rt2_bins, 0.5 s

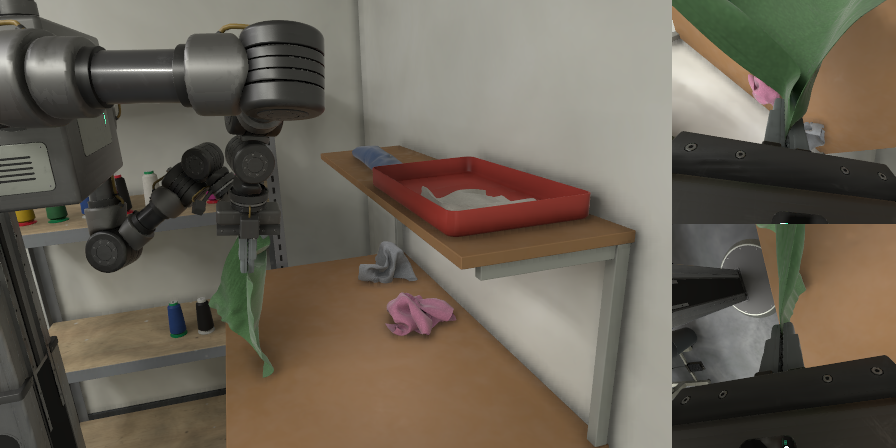R 366 -100 262, -13 15 -98, 99 0 -13, 2. L 413 101 257, 53 -21 -82, -26 88 -39, 2. Base. Camera 358 -959 592, 20 93 -30, 97 -23 -7

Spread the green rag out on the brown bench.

0 168 123 83 122 103 126 255 150 127 85 141 141 113 255 128 128 128
